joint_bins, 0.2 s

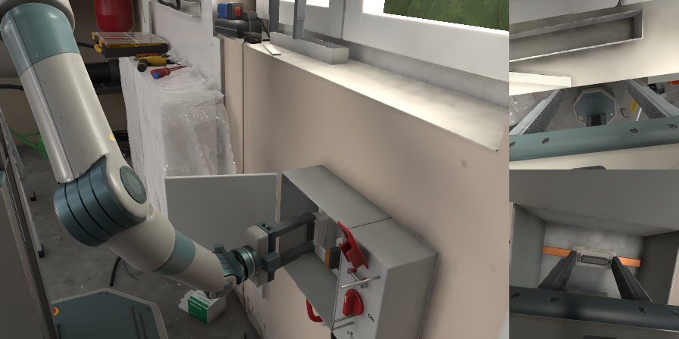R joints 11 52 -66 78 -107 -51 73, 575 -397 810, 97 25 0, 0 0 100, 70. L joints 97 0 -81 67 93 -101 68, 656 -84 1222, 0 0 -100, 0 -100 0, 128. Torso joints 841. Camera 135 -1107 1369, 35 83 -43, 92 -39 1

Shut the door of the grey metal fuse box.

120 133 128 135 129 122 125 140 128 128 128 128 128 128 128 255 128
